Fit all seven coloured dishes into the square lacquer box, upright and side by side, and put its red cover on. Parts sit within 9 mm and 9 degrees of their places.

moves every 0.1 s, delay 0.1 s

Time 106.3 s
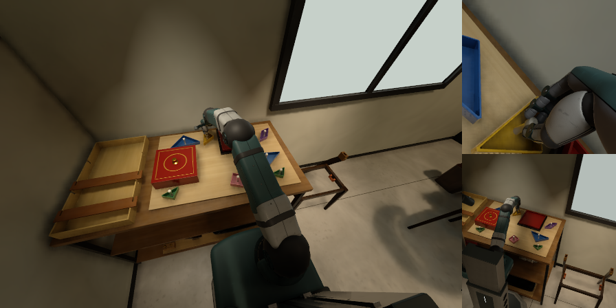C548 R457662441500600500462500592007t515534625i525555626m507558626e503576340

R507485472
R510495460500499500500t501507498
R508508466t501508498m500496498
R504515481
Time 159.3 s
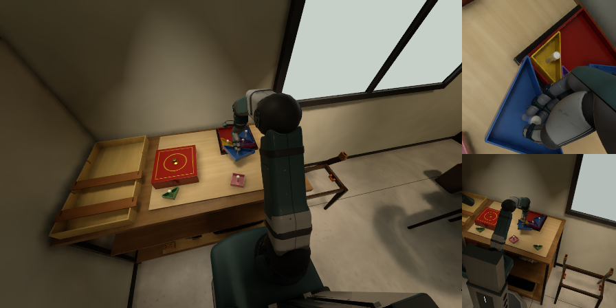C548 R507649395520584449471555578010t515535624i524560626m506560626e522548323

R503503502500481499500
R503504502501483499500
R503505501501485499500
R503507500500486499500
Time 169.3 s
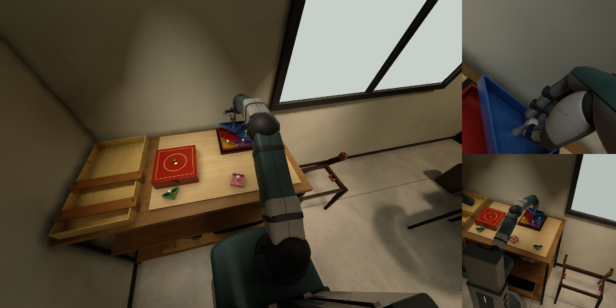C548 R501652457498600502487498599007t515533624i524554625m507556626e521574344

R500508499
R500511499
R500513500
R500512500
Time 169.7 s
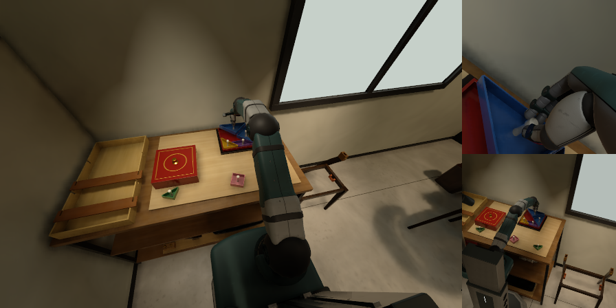C548 R501656457498600502487497599007t515533624i524554625m507556626e521575345

R501510501
R503508502
R504505503
R503503502500500500500
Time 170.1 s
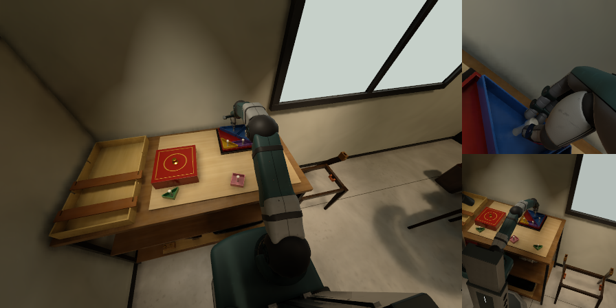C548 R502660458499600502488497599007t515533624i524554625m507556626e521578346

R502501501
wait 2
R500501500t501506498i499498499m499496498
Rt500502500i500499500m500499500
Rt500499500i500501500m500501500
Rt500497500i500503500m500503500
Rt500495500i500506500m500505500
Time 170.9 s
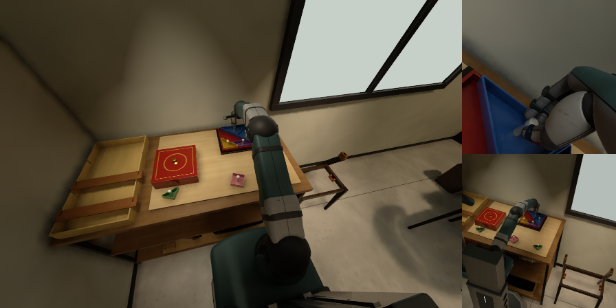C548 R502660459499600503488497599010t515532625i524555625m507557626e522578347

Rt500492500i500512500m500511499
Rt500496500m500508499
Rt500499500i500506500
Rt500502500m500501500
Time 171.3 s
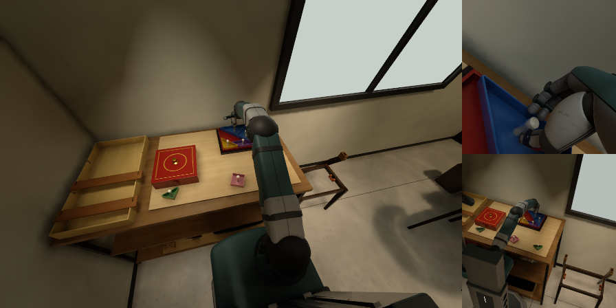C548 R502660458499600502488497599025t515526625i524566625m507566625e522578347

Rm500499500
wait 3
R500499500
R500496500
R501488500
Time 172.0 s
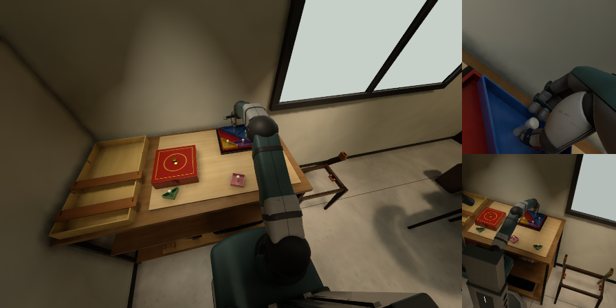C548 R502660458499600502488497599023t515528625i524566625m507566625e522578347

R502481499
R506477491498500499500
R512479481496499498500
R522487469493498496500
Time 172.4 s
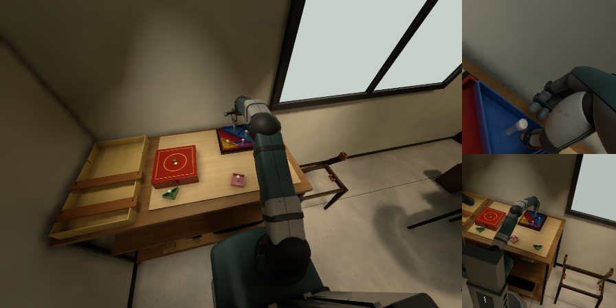C548 R505651455500600500487500599023t515528625i524566625m507566625e523571343

R529495459490498495500
R533499454489498495500
R534500453489499496500
R534501452489499496500
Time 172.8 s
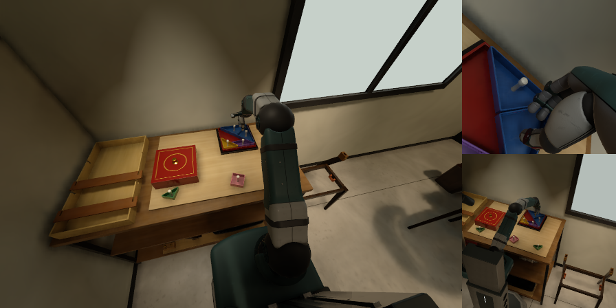C548 R518650436507599487485514598023t515528625i524566625m507566625e528558335

R534501453489499496500
R534500453488498497500
R535500453488499497500
R535501453488500498500
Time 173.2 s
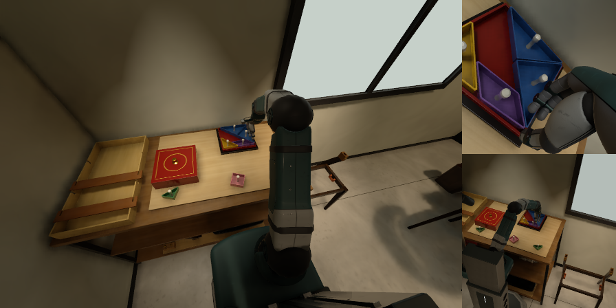C548 R532650416512595472485529594023t515528625i524566625m507566625e533550326

R535501453488500498500
R535501453488500499500
R536501453488501499500
R536501453488501500500
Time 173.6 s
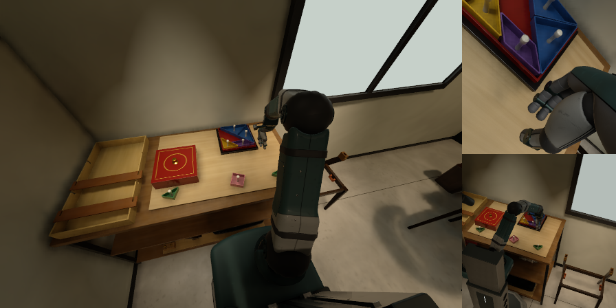C548 R546650396513589457486544589023t515528625i524566625m507566625e538544319

R536501453488502501500
R535501453489503501500
R533503456490503502500
R524510468492502502500
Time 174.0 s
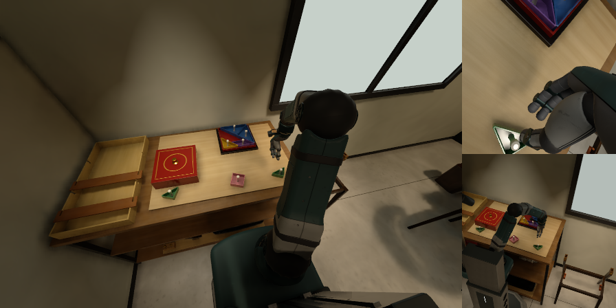C548 R559651376510582444488557582023t515528625i524566625m507566625e543540312

R515517482495501501500
R506513493
R502505498
hold
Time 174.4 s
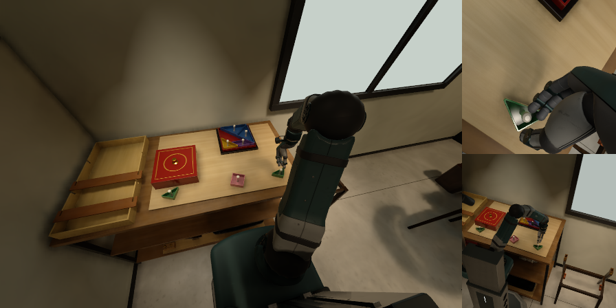C548 R563655371509580441488560579023t515528625i524566625m507566625e545541313

hold
R500506500500501500500
R500511500500502500500
R500515500499503500500
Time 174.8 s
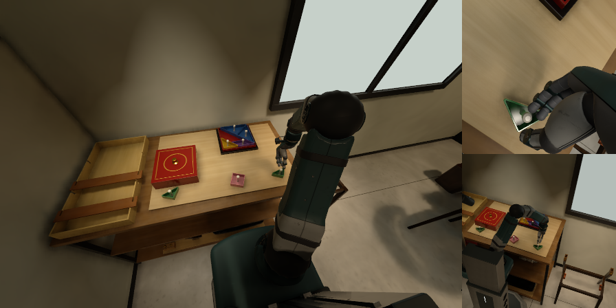C548 R563657371508580440490560579023t515528625i524566625m507566625e546542314

R500515500500503500500
R500515500500502500500
R500513499500502500500
R500508500
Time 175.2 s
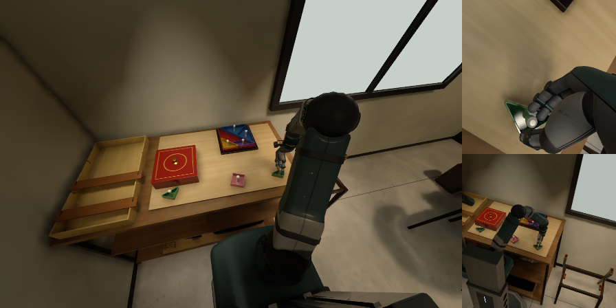C548 R563663371506580440492561579023t515528625i524566625m507566625e547545318

hold
hold
hold
R501501500t500506500i500495500m500495500
hold
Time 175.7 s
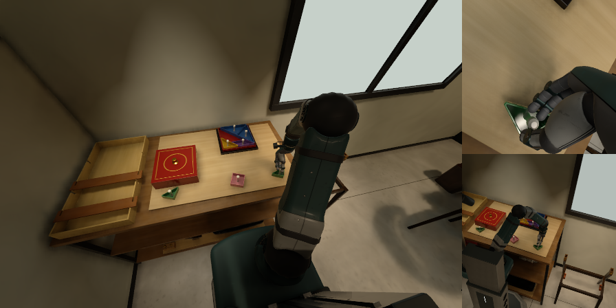C548 R563664371505580440493560579021t515529625i524565625m507565625e547545318

R501502500i500495500m500495500
Rt500500499i500495500m500495500
R500502500i500495500m500495500
R500502501i500499500m500495500
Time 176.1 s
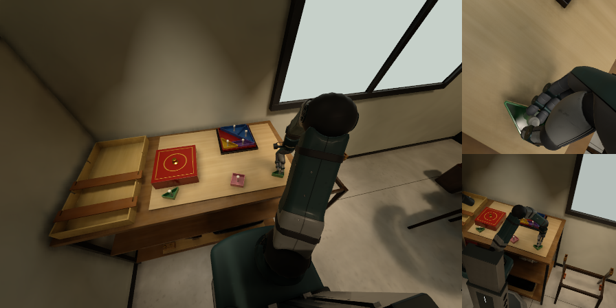C548 R563665371505580440493560579013t515530624i524559626m507559625e547545318

R500502500t500503500m500501500
R501502500i499501500
Ri499500500
hold
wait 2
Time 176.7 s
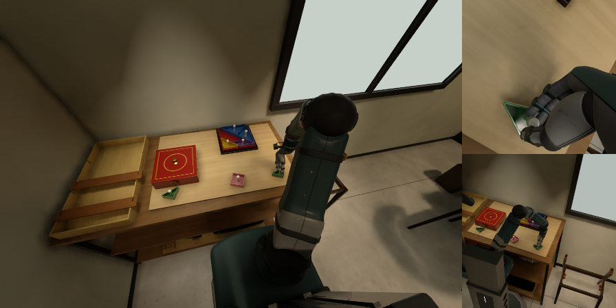C548 R564665371506580440493560579013t515530625i523559625m507557625e547545319

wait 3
R500492500
R500482500
R500474500
R500470500
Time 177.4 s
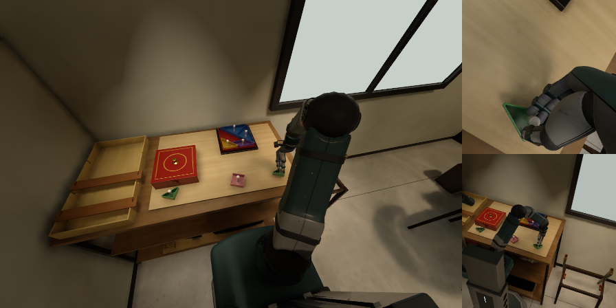C548 R563659371506580440493560579013t515532625i523560626m507559625e546543315

R499469501500499500500
R497469503500496500500t499502499
R492475507499490500500
R487482512499483500500
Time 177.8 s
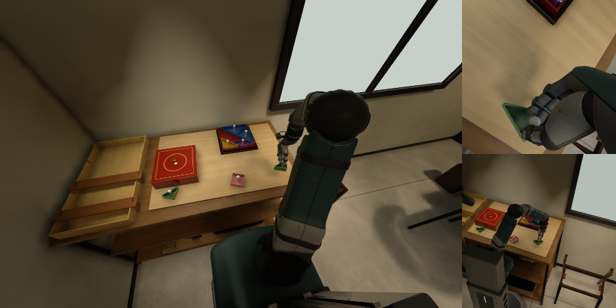C548 R562647373510580441487560579012t514533624i523560626m507560625e544540310

R484490515499478500500t500501500m500499500
R483495516499476500500
R482499516499475501500t501501500
R481500516499475501500
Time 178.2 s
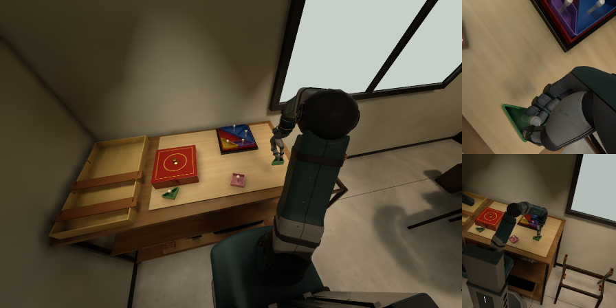C548 R556644379528579446462561569012t514533624i523560626m507559626e541541314

R481500516499475501500
R481500516499475501500
R481500517499475501500
R481500517499475501500
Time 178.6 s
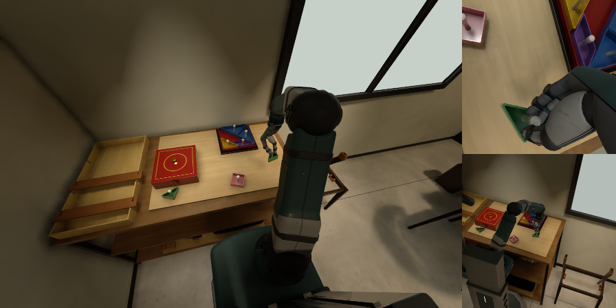C548 R548644387546579458439562550012t515533624i523560626m507559626e537544319

R481500516499475501500
R481500516500474501500
R481500516500474501500
R482500516499475501500
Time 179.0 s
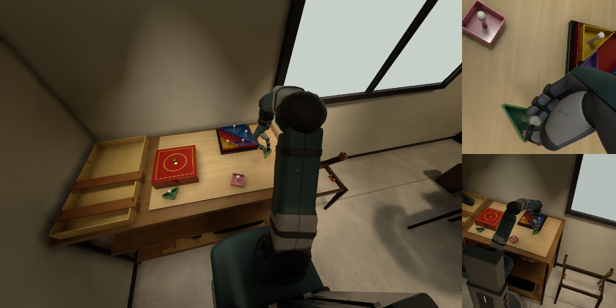C548 R541644394557579477424561524012t515533624i523560626m507559626e533547323

R482500517499475501500
R481500517499475501500
R481500517499475501500
R482500517499475501500
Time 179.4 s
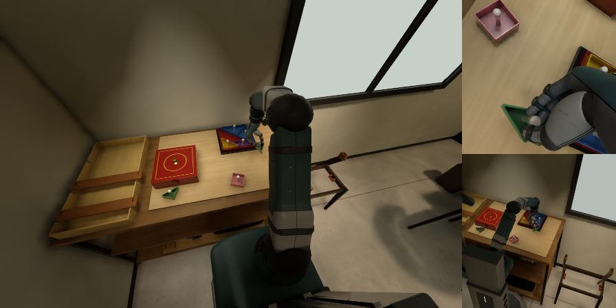C548 R533644402560580497420560494012t515533624i523560626m507559626e529551327

R482500518499474501500
R482500517499474501500
R482499518499475502500
R482499518499475502500
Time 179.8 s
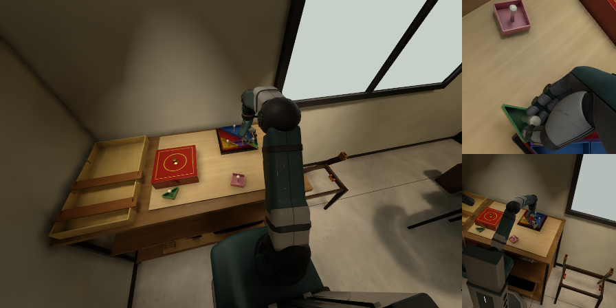C548 R525644410556581518427558464012t515533624i523560626m507559626e525555332

R482500518499475502500
R482500518499475502500
R482500519499475502500
R482500519499475502500
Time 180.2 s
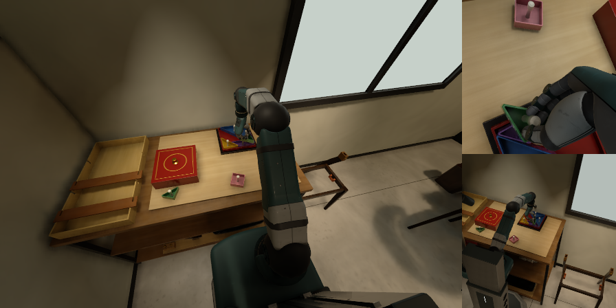C548 R517644419544583535444556439012t515533624i523560626m507559626e522561336

R482500520499474502500
R482499520499474502500
R482499520499475502500
R482501520499476502500
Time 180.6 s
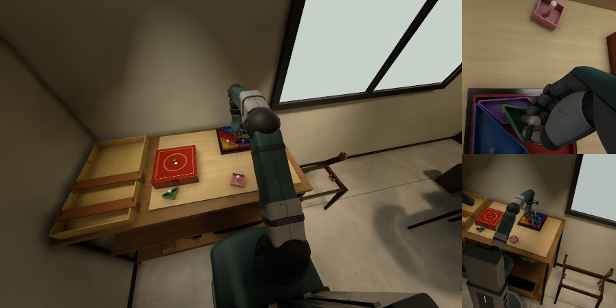C548 R509644428527584546468553422012t515533624i523560626m507559626e518569341

R486507516499480502500
R491513511500486501500
R495517506500493501500
R498518502
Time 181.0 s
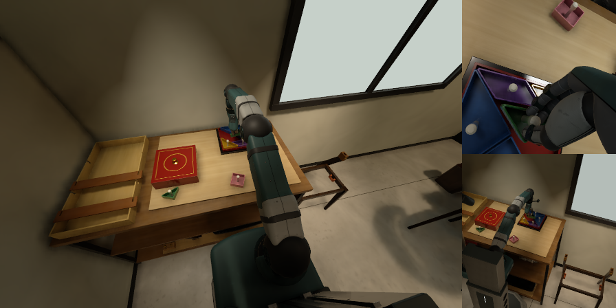C548 R504649433514585550485552416012t515533624i523560626m507559626e516577345

R500512500
hold
hold
R500500500
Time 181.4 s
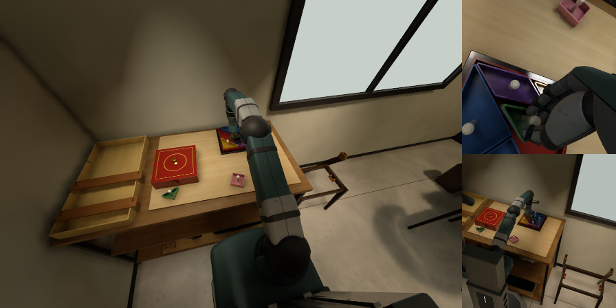C548 R504652433514585550485552416012t515533624i523560626m507559626e516578346

R500500500500501500500
R498501501499505499500
R497502501497508498500
R497505501498506499500
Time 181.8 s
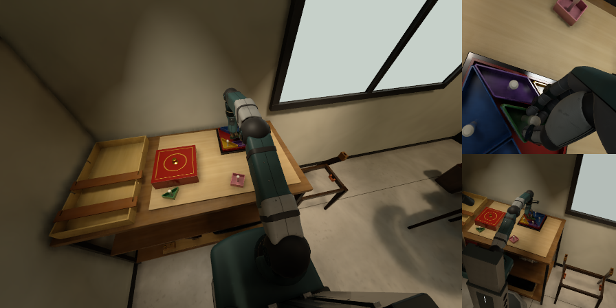C548 R504653433518586547480550416012t515533624i523560626m507559626e515582347

R499507501
R500509500
R500512500500500500500
R500513500
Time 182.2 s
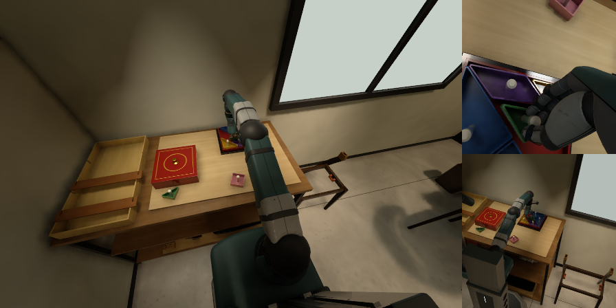C548 R504657433520586547479550416012t515533624i523560626m507559626e515584348

R501512499
R503511499
R505509500
R505505499
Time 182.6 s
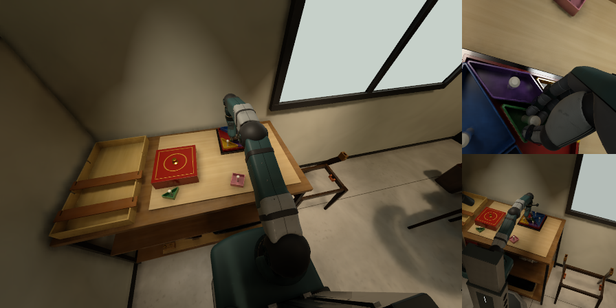C548 R505661433520586547479550416012t515533624i523560626m507559626e515585348

R505503499
hold
Rt500501500
hold
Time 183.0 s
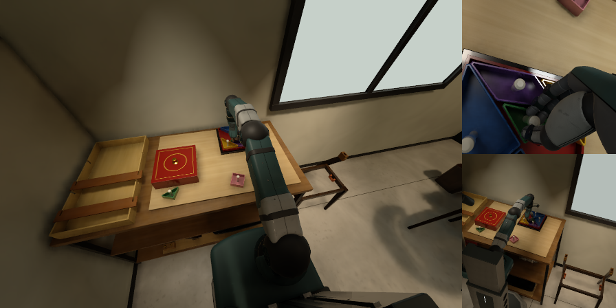C548 R506662433520586547479550416012t515532625i523559626m507559625e516584348

hold
Rt500501500
Rt500501500i500501500
R500500499t500498500i500502500m500502500
Rt500496500i500505500m500505500
Rt500494500i500506500m500508500
Rt500497500i500506500m500508500
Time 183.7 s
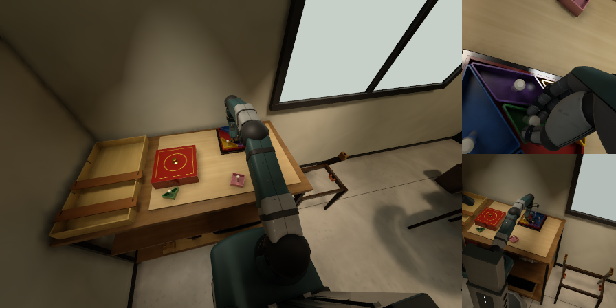C548 R506662433520586547479550416016t515530625i523561625m507560625e516584348

Ri501505500m500508501
Ri501504500m500507501
Ri501504500m500507501
R500500499
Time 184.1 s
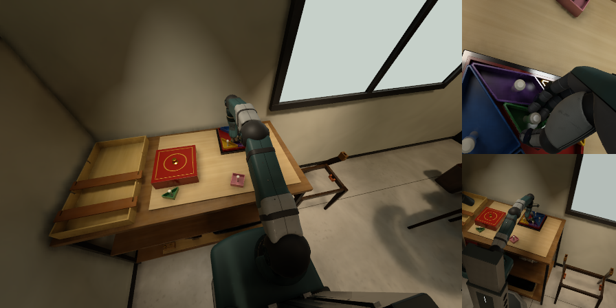C548 R506661433520586547479550416023t515527625i524566625m506565624e516584348

R500495498m500506502
R499487499i500502501
R497478498500502500500i500499501m500502502
R494473495500506499500m500497500
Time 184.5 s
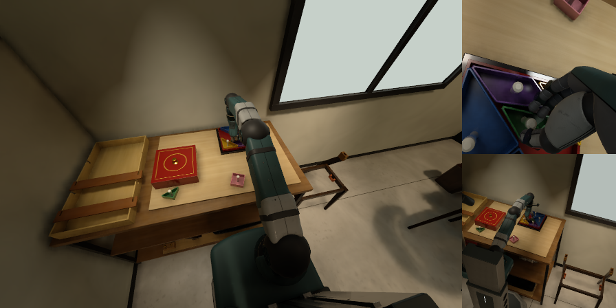C548 R505656432520586546478550416027t515528625i524568626m506571626e516581347

R488478488501514498500i500497500m500495499
R480488481502524496500
R474496476502530496500
R473500475502533495500
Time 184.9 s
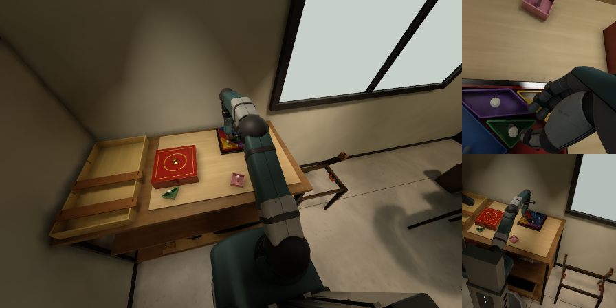C548 R499650425537584540456553428023t515528625i524566626m506566625e512574343

R474501476502533496500
R475501477502533496500
R476500477502533496500
R477500477502533496500
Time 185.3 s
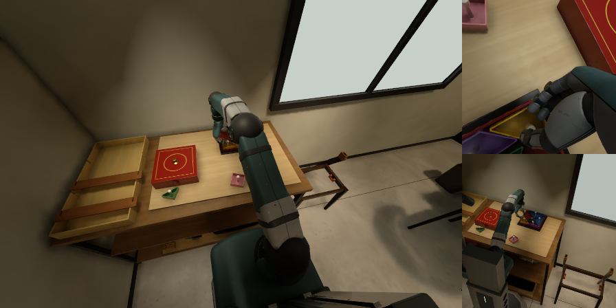C548 R488650414556580519432559457023t515528625i524566626m506566625e507570339

R477500477503533497500
R477500478503533497500
R478500478502534497500
R478501478502534497500
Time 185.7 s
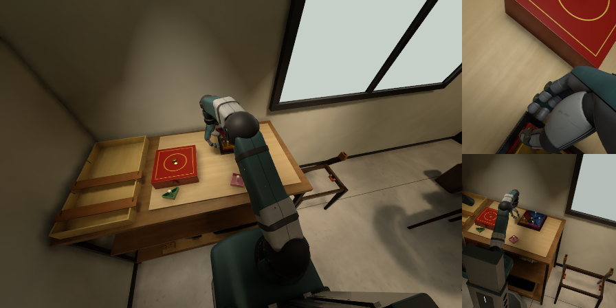C548 R479650403563577493423563495023t515528625i524566626m506566625e503567335

R479500478502533497500
R479500478503533498500
R480500478503533498500
R480500478502534498500
